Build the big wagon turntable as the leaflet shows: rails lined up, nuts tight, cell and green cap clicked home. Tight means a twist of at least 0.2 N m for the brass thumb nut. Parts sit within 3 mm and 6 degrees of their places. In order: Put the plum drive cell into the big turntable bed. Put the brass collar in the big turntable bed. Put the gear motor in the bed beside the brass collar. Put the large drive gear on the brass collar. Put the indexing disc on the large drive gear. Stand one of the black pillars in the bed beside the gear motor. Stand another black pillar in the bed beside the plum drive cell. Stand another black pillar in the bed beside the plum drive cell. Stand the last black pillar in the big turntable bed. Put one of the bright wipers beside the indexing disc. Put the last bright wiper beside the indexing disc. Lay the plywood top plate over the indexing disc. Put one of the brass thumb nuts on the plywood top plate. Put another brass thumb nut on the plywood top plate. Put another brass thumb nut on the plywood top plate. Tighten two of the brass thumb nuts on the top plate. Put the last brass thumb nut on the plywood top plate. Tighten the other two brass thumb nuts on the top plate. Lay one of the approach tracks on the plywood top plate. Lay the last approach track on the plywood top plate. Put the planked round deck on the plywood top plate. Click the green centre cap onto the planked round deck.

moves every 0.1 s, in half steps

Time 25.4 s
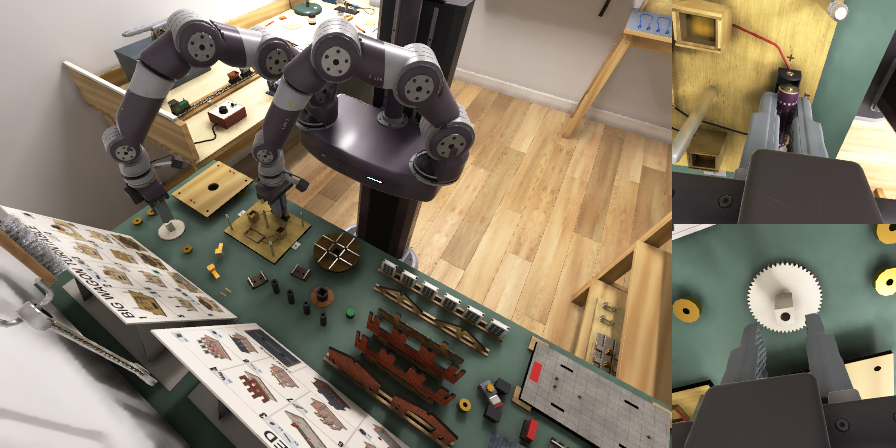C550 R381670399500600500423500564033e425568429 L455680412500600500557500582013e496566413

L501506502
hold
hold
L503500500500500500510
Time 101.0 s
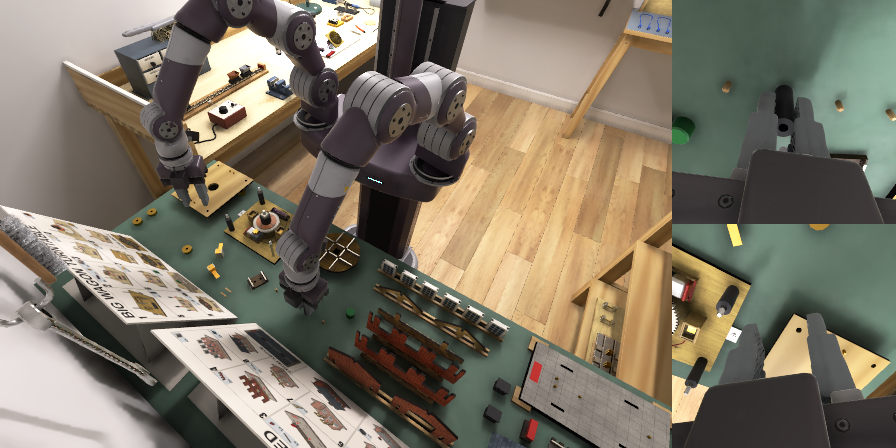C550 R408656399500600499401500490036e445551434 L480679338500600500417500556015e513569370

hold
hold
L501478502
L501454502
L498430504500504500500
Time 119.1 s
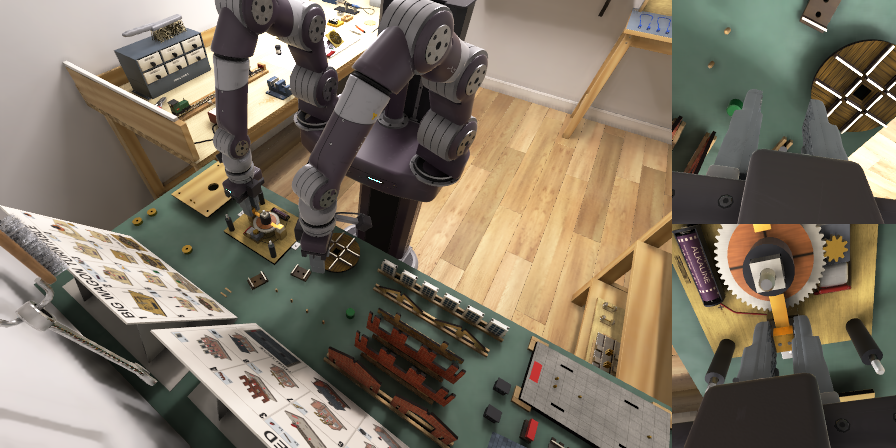C550 R438674409501600500445501416017e454553430 L488655354500600500520500598034e525548385

R501508502
R501506502
R501506502
hold
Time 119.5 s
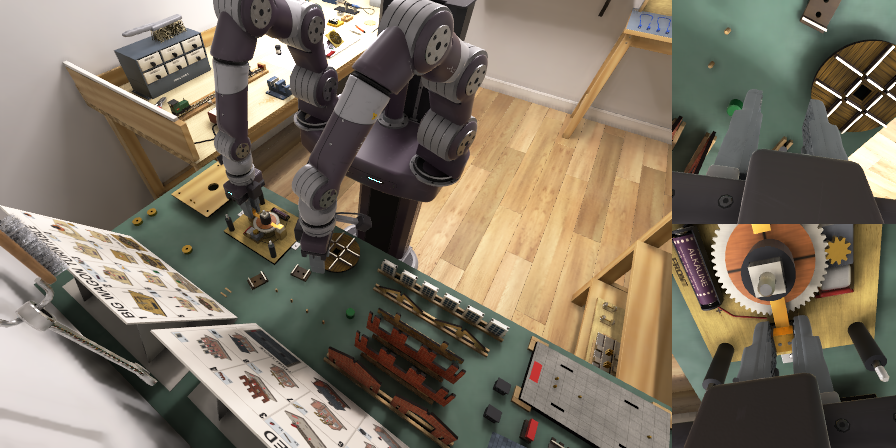C550 R438676409501600500445501416017e453554430 L488655354500600500520500598034e525548385

hold
hold
R501500502500500500510
R501498502500500500509
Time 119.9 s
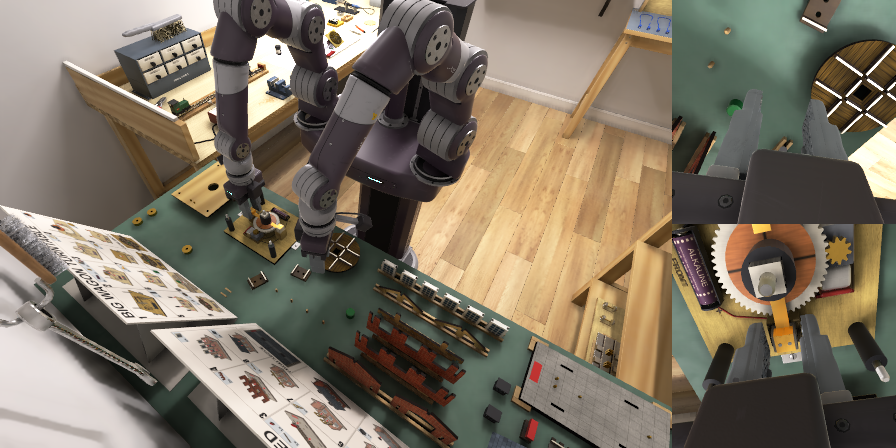C550 R438676409501600500445501416027e453554430 L488655354500600500520500598034e525549385

hold
R500494500
R494480502
R482464507
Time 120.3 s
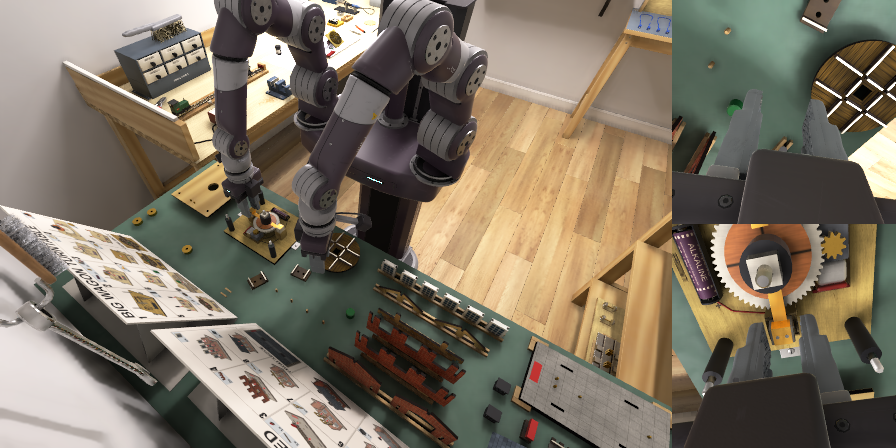C550 R437673409501600500445501416026e453553431 L488655354500600500520500598034e525548385

R456460513
R430468522
R408480527
R397492529501500502497
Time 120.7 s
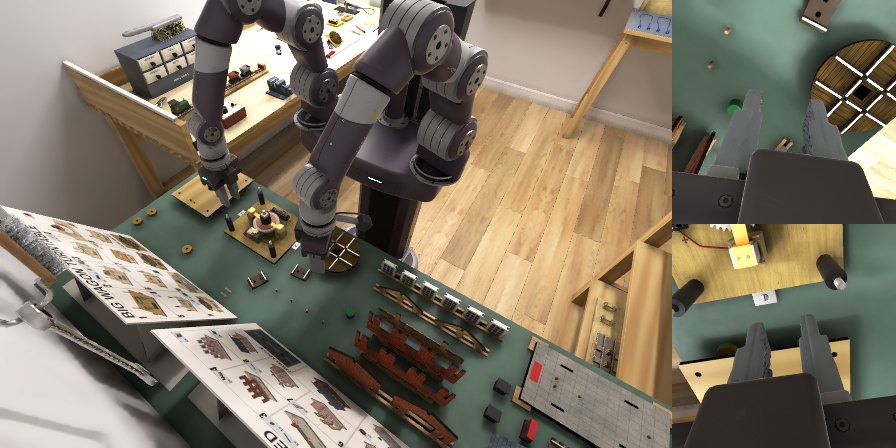C550 R421668413502600500445501416026e449550437 L488655354500600500520500598034e525548385

R392496530
R394498532
R404498529
R416500524501502504500
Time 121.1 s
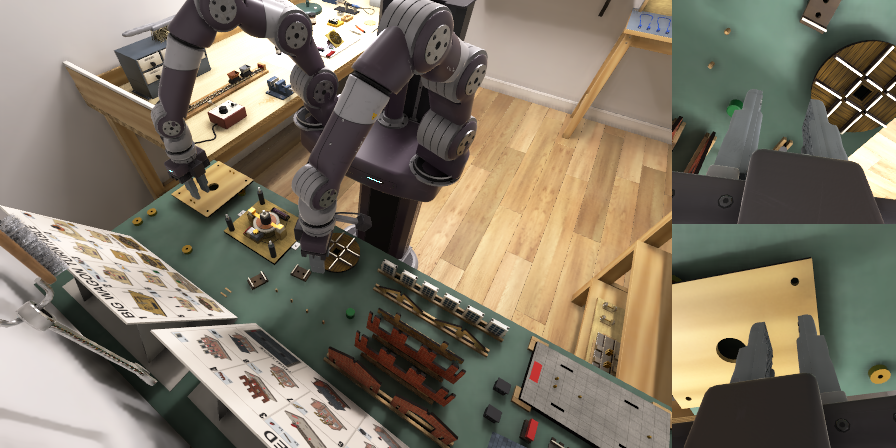C550 R399667419502600500445501417023e437555441 L488655354500600500520500598034e526548385

R435500518
R455498515
R478498508
hold
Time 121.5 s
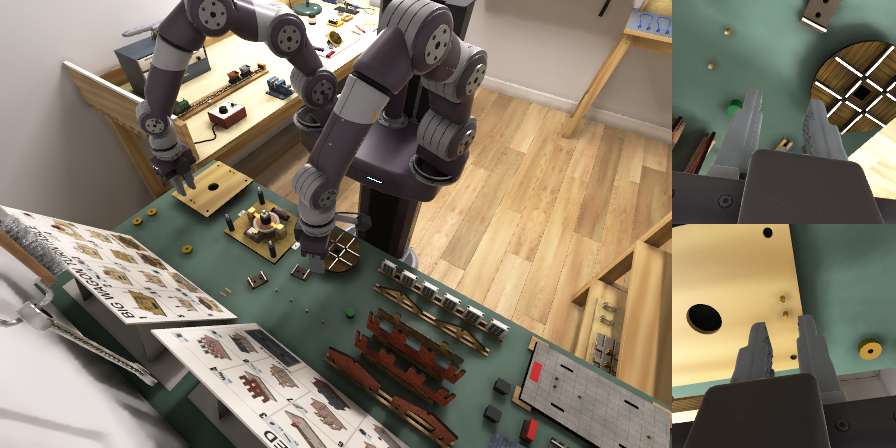C550 R391668421501600500444500417023e432558442 L488655354500600500520500598034e526548385

hold
hold
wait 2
R504496499
hold
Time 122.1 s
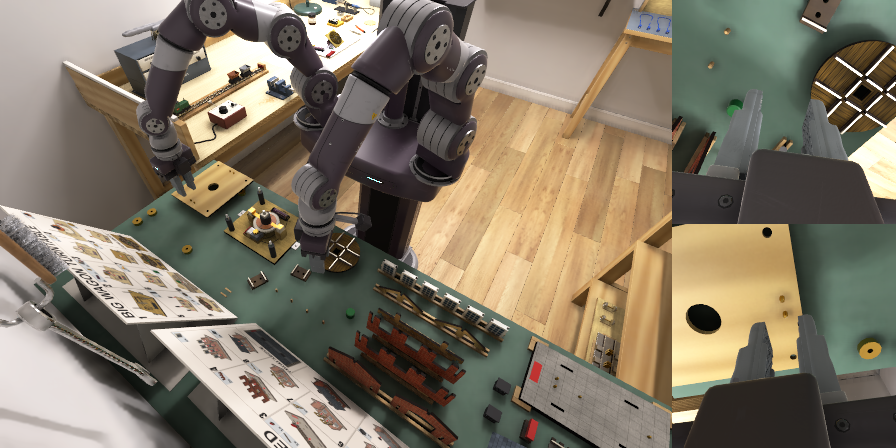C550 R391667421500600500444500417023e432558442 L488655354500600500520500598034e525548385

hold
hold
R503512500
R503526500
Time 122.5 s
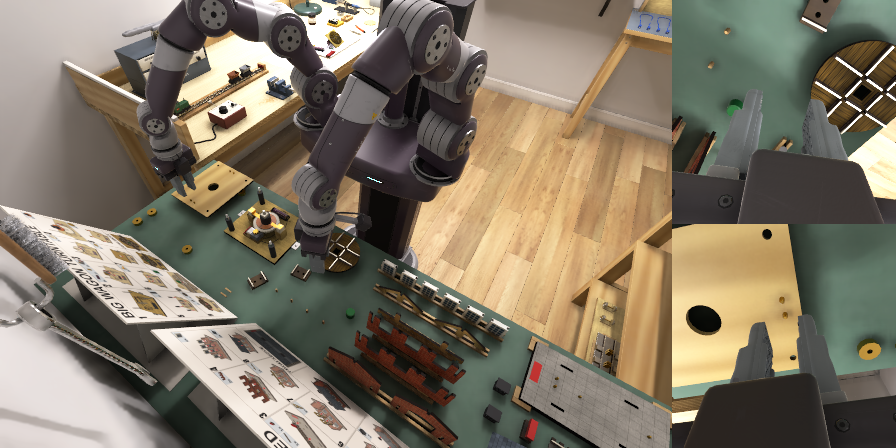C550 R391668421500600500444500417023e432558442 L488655354500600500520500598034e525548385

R503536500
R502540499
R503536500
R501526502
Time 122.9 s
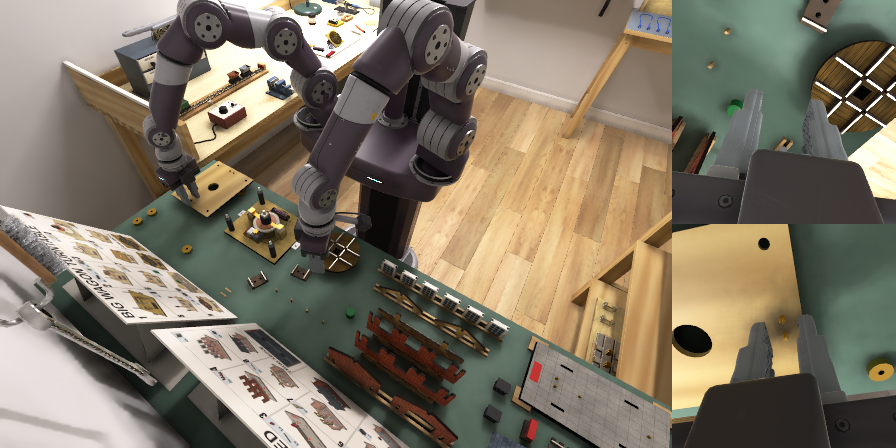C550 R391677421500600500444500417023e428564440 L488655354500600500520500598034e525548385

R503512503
R503502500
hold
R503498500500500500477
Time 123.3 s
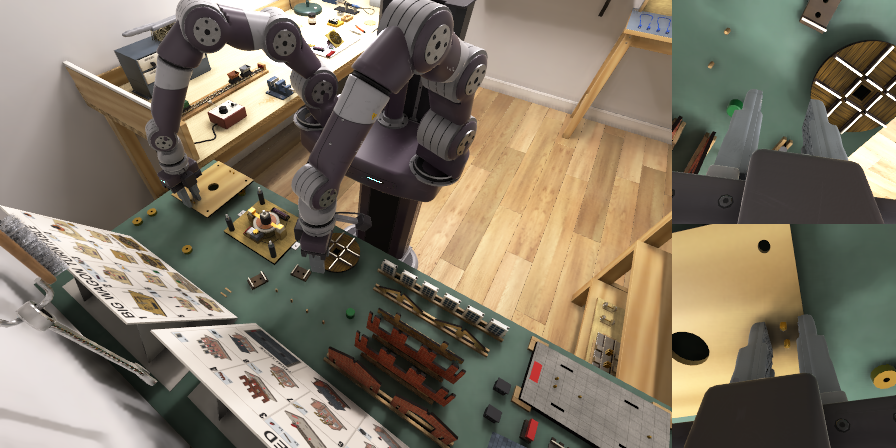C550 R391679421500600500444500417023e427565440 L488655354500600500520500598034e525548385

hold
hold
hold
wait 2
R503476500
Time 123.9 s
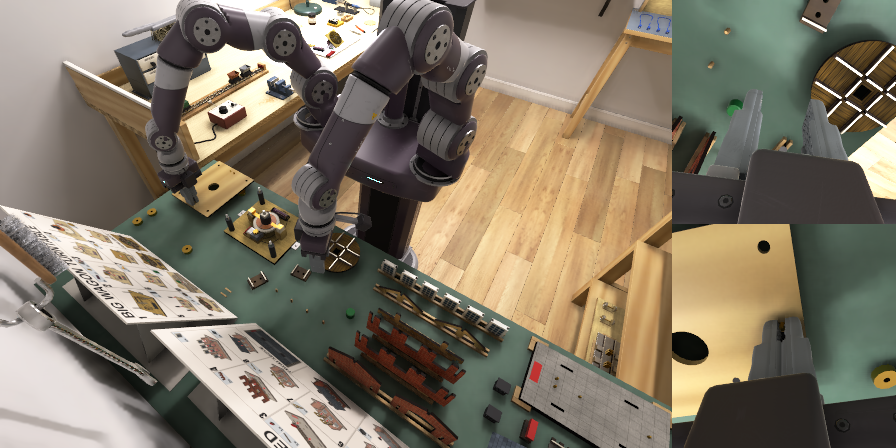C550 R391679421500600500444500417004e427565440 L488655354500600500520500598034e525548385

R503454500498502501500
R510428499500510500500
R522414498502520499500
R540416492502540499500
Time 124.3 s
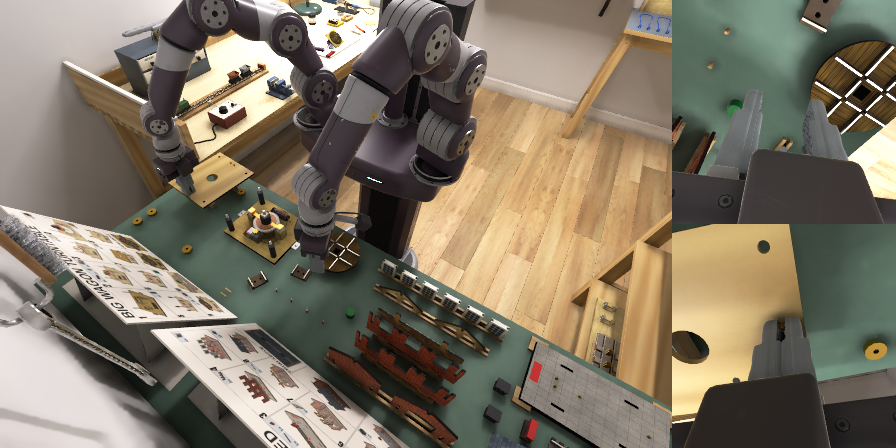C550 R393666421499600500438499421004e434556442 L488655354500600500520500598034e525548385

R557430486499558498500
R564456486499566498500
R565478487500568497500
R565492487500568497500
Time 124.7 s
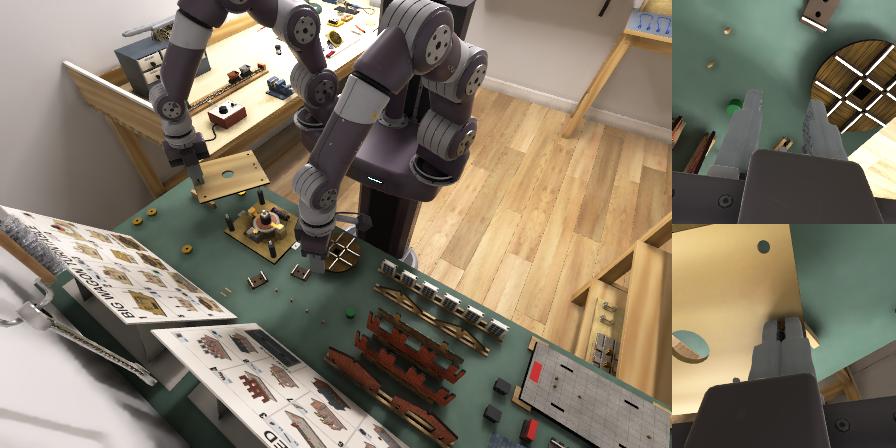C550 R405656418499600499409499458004e445547444 L488655354500600500520500598034e525548385

R565496487500568497500
R566498489500568497500
R568500487500568497500
R567500486500568497500
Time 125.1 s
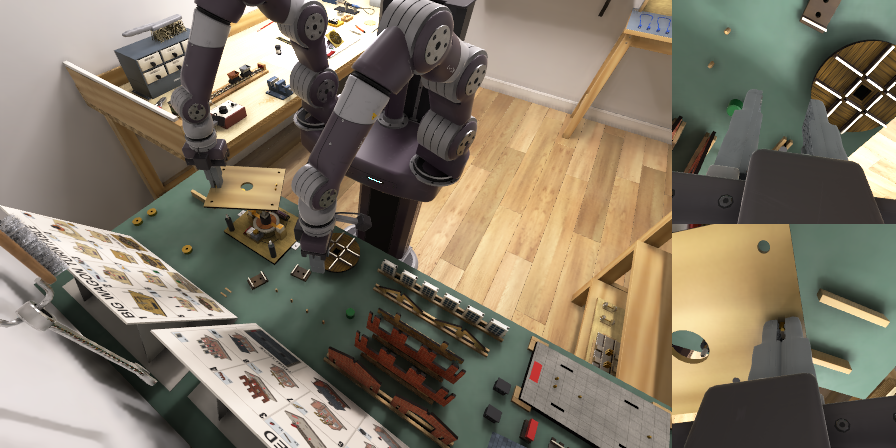C550 R419656415499600500400499507004e453544443 L488655354500600500520500598034e525548385

R565502487500566497500
R559512490499560498500
R550522492499552498500
R532530494499532498500
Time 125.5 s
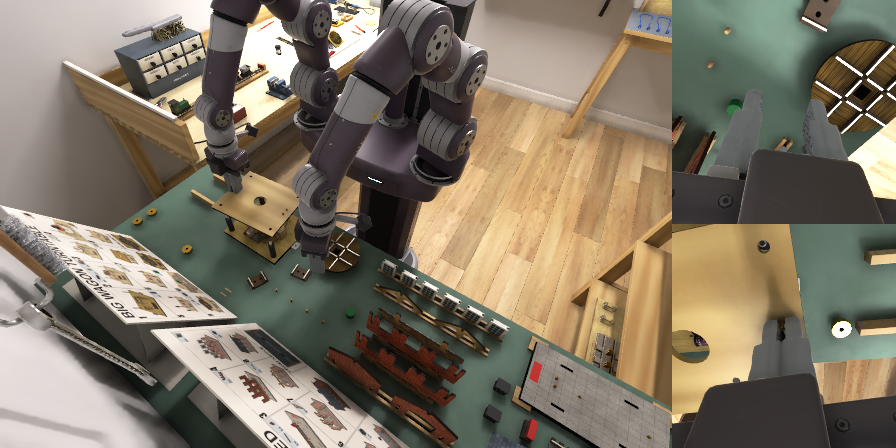C550 R431658413499600500413499550004e458544442 L488655354500600500520500598034e525549385

R514532498500514497500
R506520500
R503506500
R503498500497500500500
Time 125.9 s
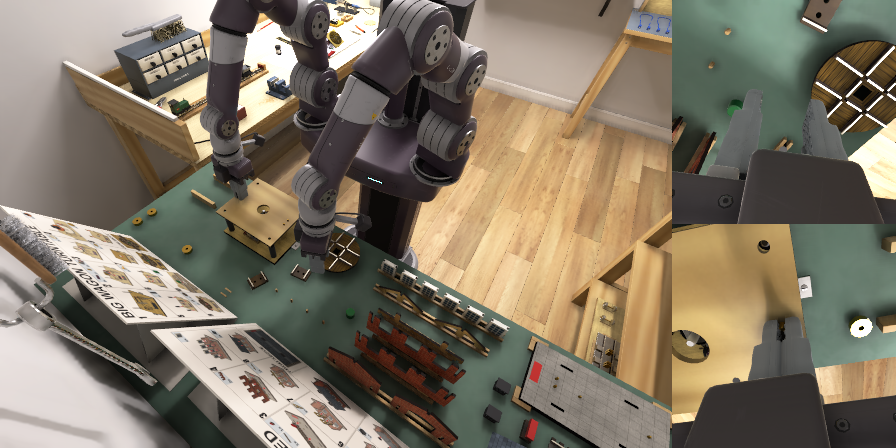C550 R432663413500600501417499555004e456546439 L488655354500600500520500598034e525548385

hold
hold
hold
R500504500500500497500
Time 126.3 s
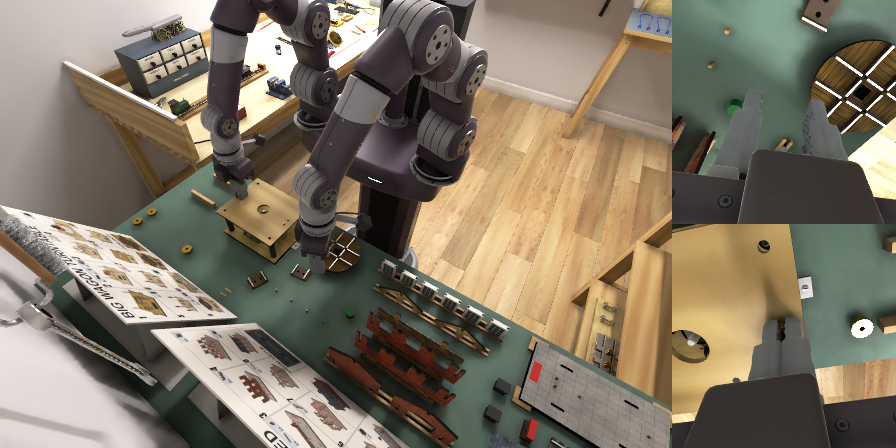C550 R432663413500600500417500555004e456546439 L488655354500600500520500598034e525548385

R500508500498500494500
R500508500
R501508502
R503508500499500498500
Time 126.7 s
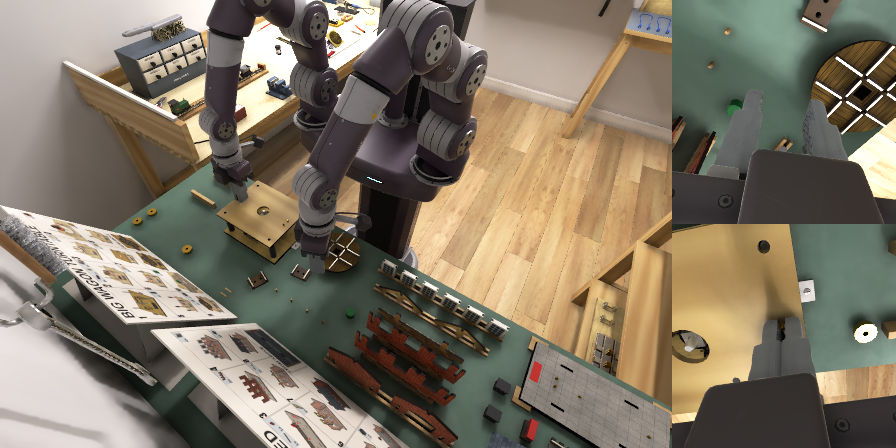C550 R432665413502600499417502555004e454547438 L488655354500600500520500598034e525548385

R503508500
R501510502
R501510502
R503510500
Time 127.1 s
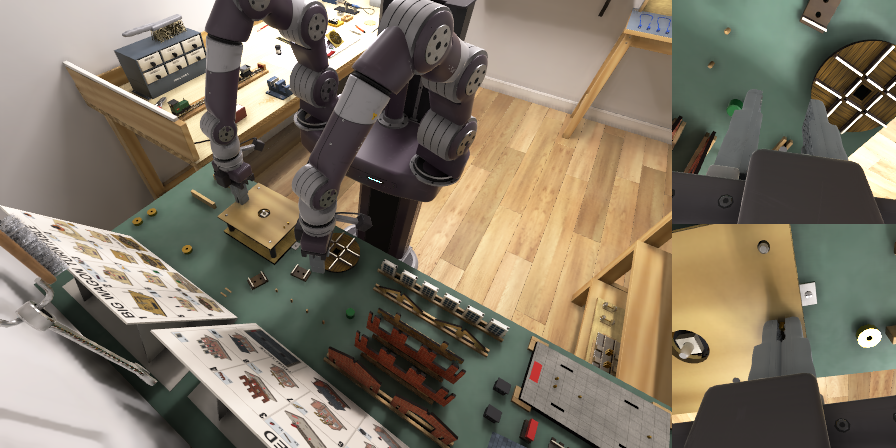C550 R432668413503600499417503555004e453549437 L488655354500600500520500598034e525548385

R503508500
R501498502
hold
hold
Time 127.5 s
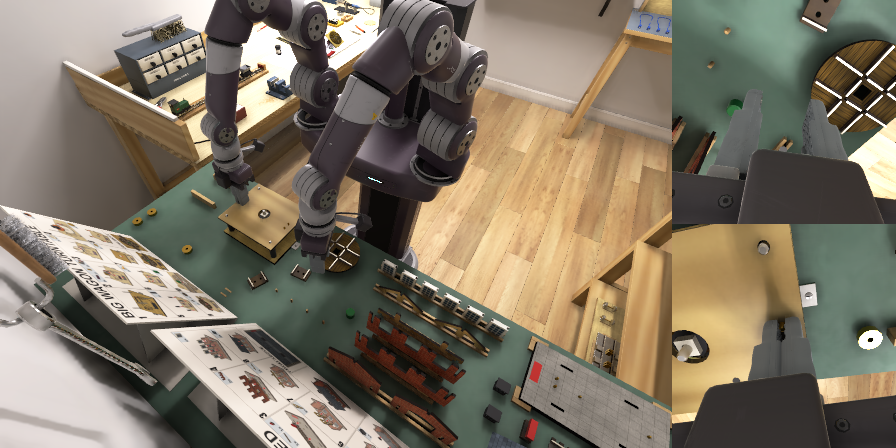C550 R432669413503600499417503555004e453549437 L488655354500600500520500598034e525549385

hold
hold
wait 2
R503496500
R504498499
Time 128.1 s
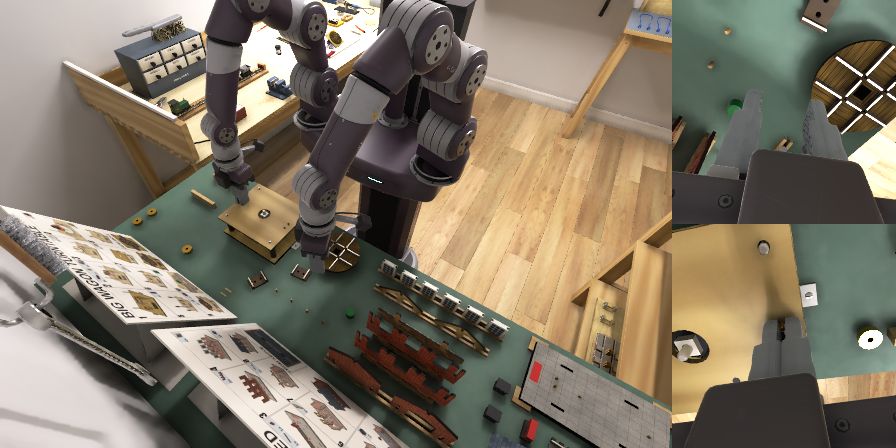C550 R432668412503600499417503555004e453549437 L488655354500600500520500598034e525548385

hold
R503498503
R501498504
R498500504
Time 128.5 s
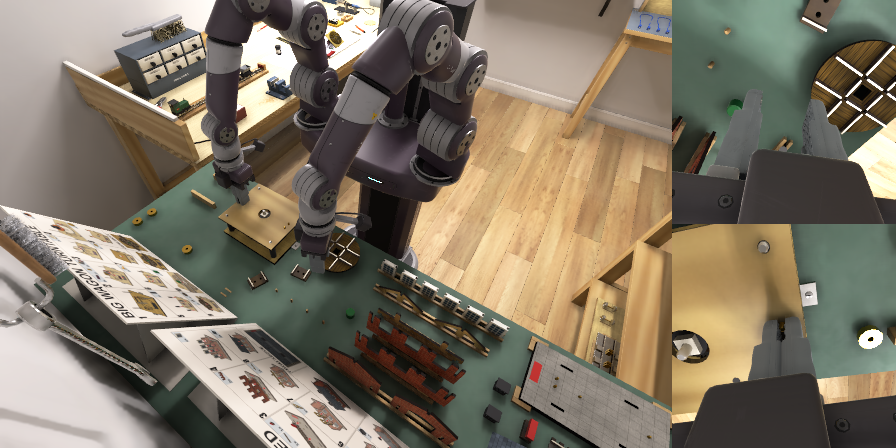C550 R432668413503600499417503555004e453549437 L488655354500600500520500598034e525548385

R497500500
hold
R500498497
R503498497498500501500
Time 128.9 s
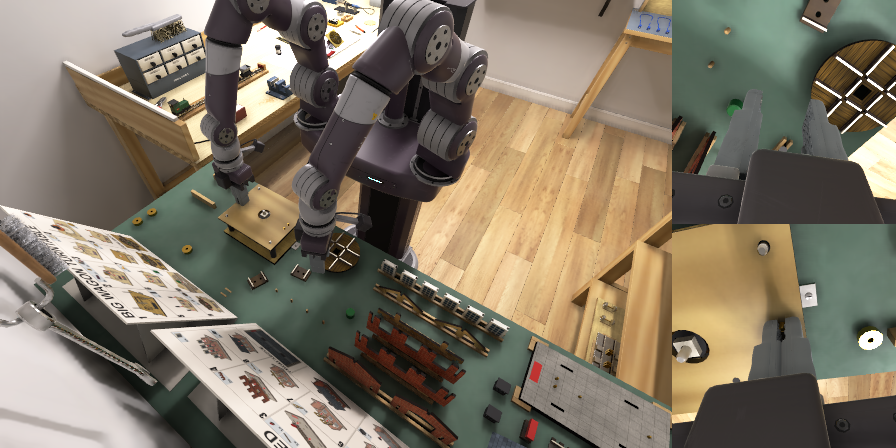C550 R432669413503600499417503555004e452550436 L488655354500600500520500598034e525548385

R502500499
R500502500
R501504502
R501506502
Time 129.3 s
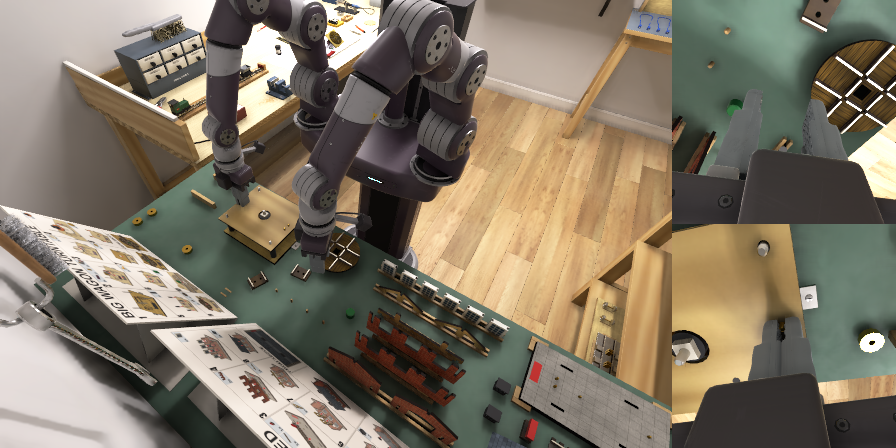C550 R432670413502600498417503555004e452550436 L488655354500600500520500598034e525549385

hold
hold
R503500500500500500513 L507482496
R503498500 L516464491
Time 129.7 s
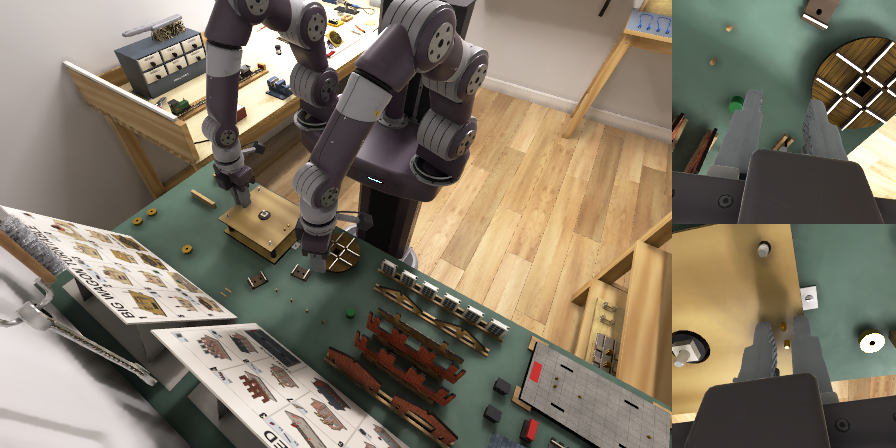C550 R432670412502600499417503555017e452550436 L489653353500600500520500598034e526548386

R501498502 L527454482
R498496501 L534452479
R490486501498502501500 L532458479
R475474498498504501504 L526470484
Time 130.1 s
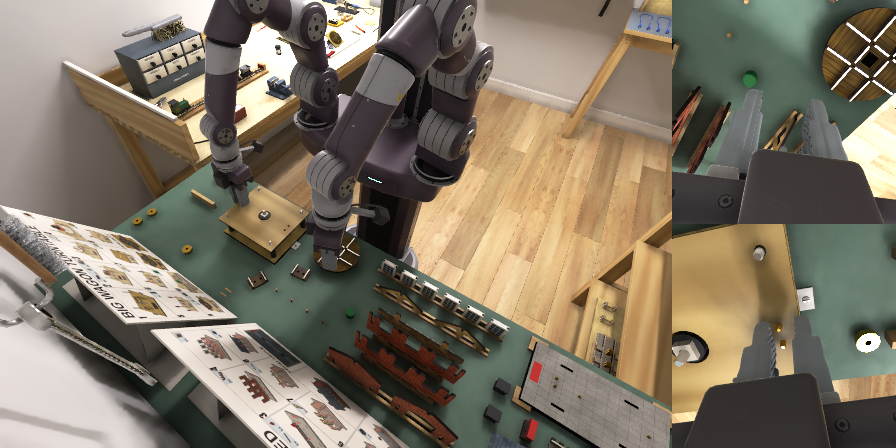C550 R431668412502600498417503556021e452550437 L496644349500600500520500598034e533543387

R448474497500506503500 L514482491
R425482495498508504504
R408490493497510505500
R397496492497512505504
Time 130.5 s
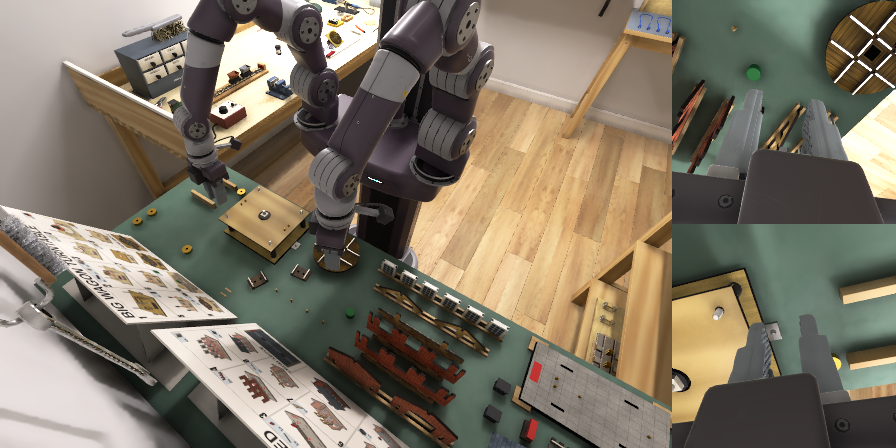C550 R414665411500600496421502561029e447550438 L497643348500600500520500598034e534543388

R393498494498512507500
R393498494496512508503
R394498492496512508500
R394498492495512507504
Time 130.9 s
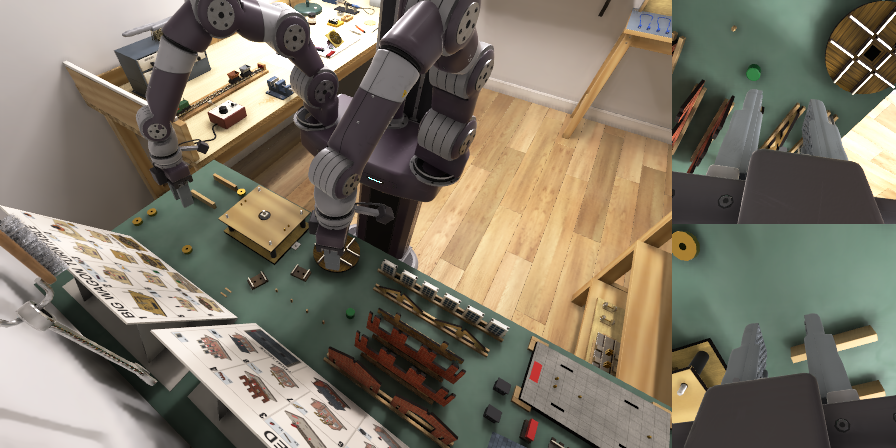C550 R391665408496600494426501568036e436557438 L497643348500600500520500598034e534543388

R391498492495512507500
R391500492496512508504
R393502491496512508500
R399506491495510507500
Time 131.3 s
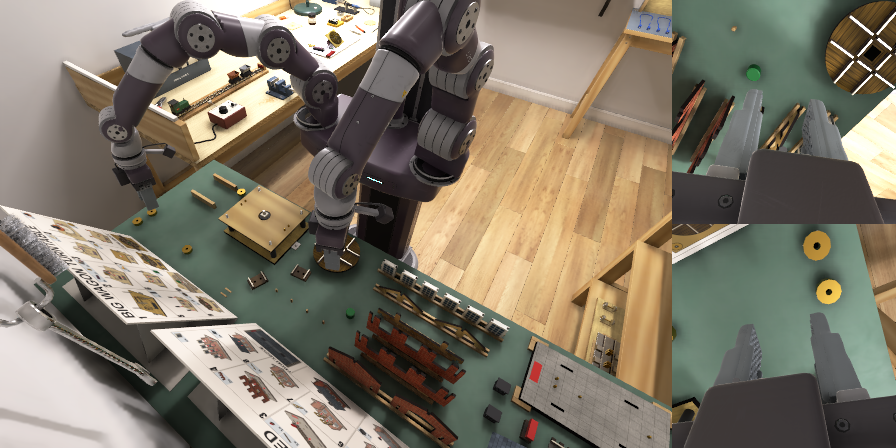C550 R368665406492599492433500574040e424567437 L496643348500600500520500598034e534543388

R411518494495510507500
R430528494497508505503
R456532495498506504500
R480532498
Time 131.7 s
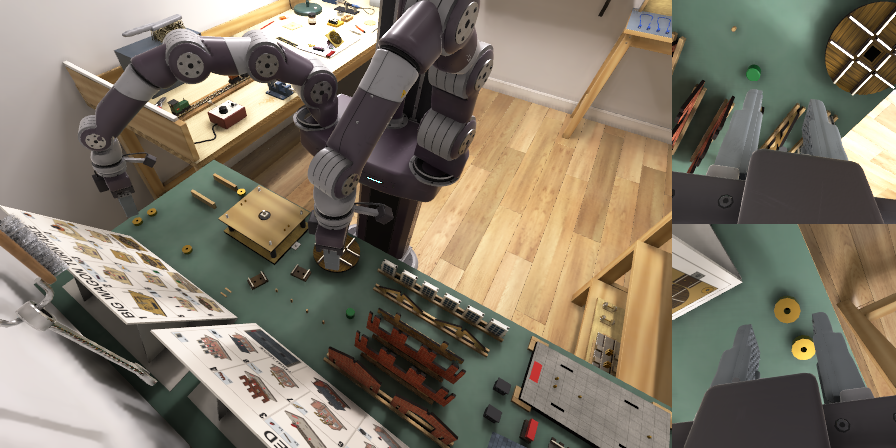C550 R354671405489599491436500577043e416580436 L496643348500600500520500598034e534543388

R496520501
hold
R503498500
hold
R502500499498498501500
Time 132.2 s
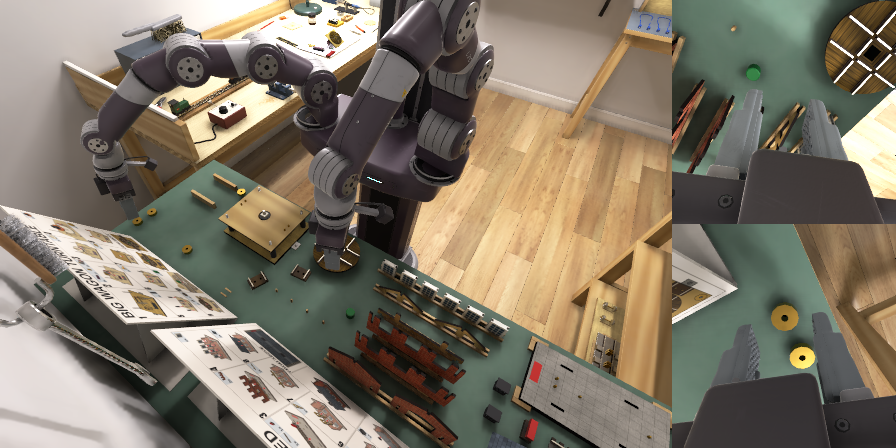C550 R354673405489599491436500577043e415582436 L496642348500600500520500598034e534543388

R502510499498494501500
R503524500500488500500
R503536500500488500500
R502540499500492500500
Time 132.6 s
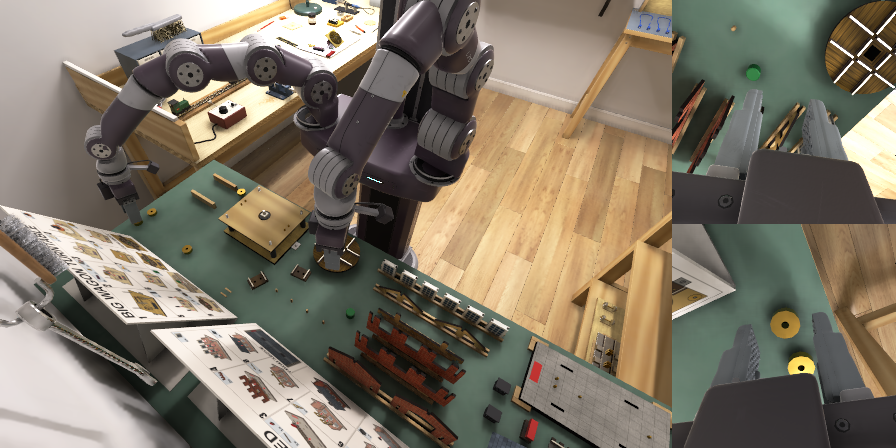C550 R354678405489599490431500573043e414585436 L496642348500600500520500598034e534543388

R502534499
R503524500
R503512500
hold
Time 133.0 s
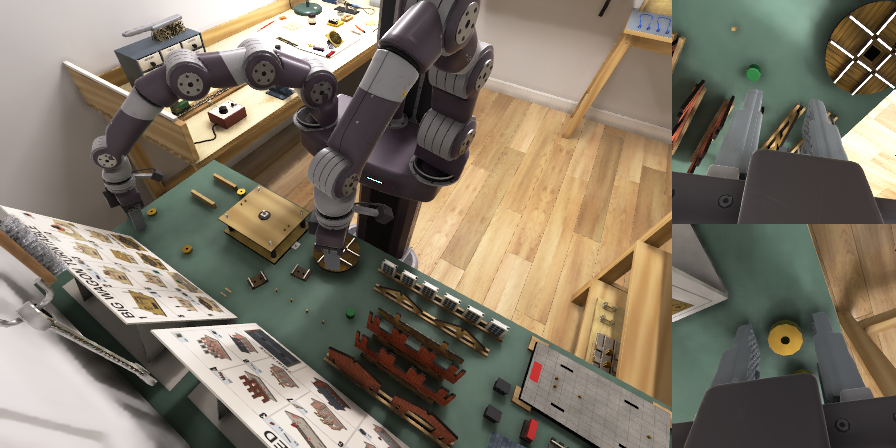C550 R354685405490599490430500572043e413590435 L496643348500600500520500598034e534543388

hold
R501498502500500503470
hold
R503496500500500500500
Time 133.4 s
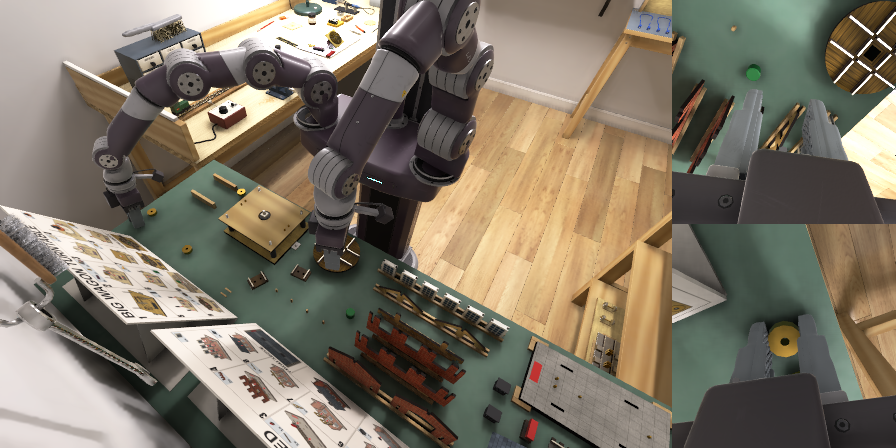C550 R354685405489599489430500572023e413589435 L496643348500600500520500598034e534543388

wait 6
R501496502
hold
hold
hold
R503476500
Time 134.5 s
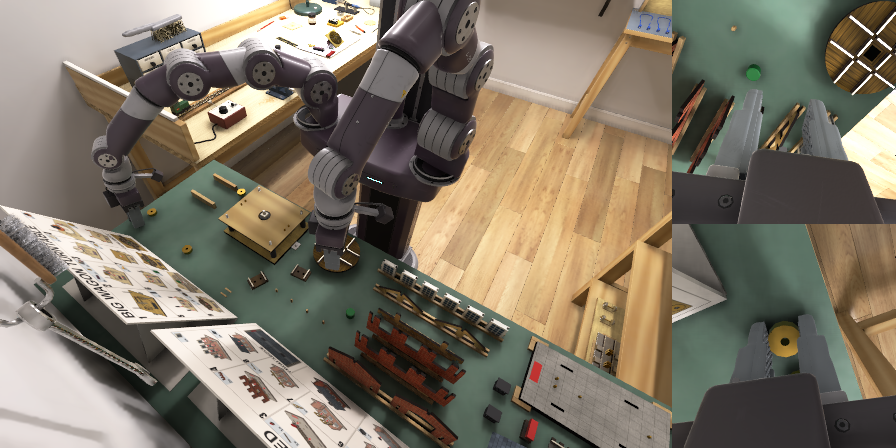C550 R354684405489599489430500572023e413590436 L496643348500600500520500598034e534543388

R504454499
R509430498
R517416499500502500500
R540412492502508499500
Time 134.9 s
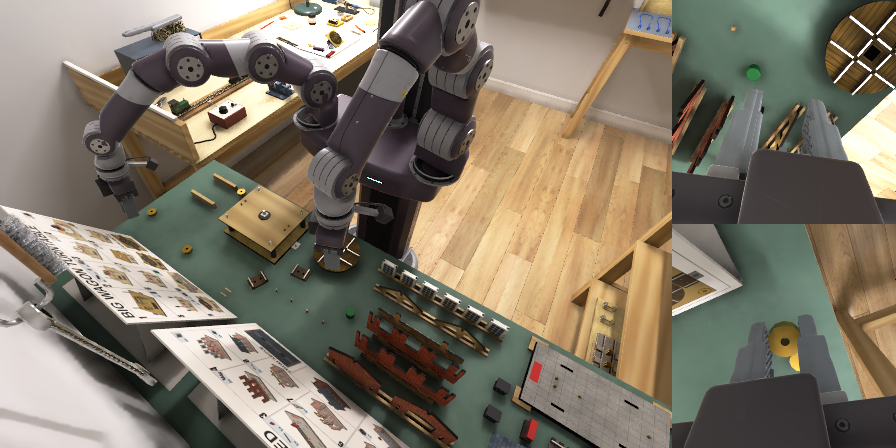C550 R355672404488599489431500572023e416580436 L496643348500600500520500598034e534543388

R567424483500514497500
R589450475500520497500
R603474471500522497500
R609490471500522497500
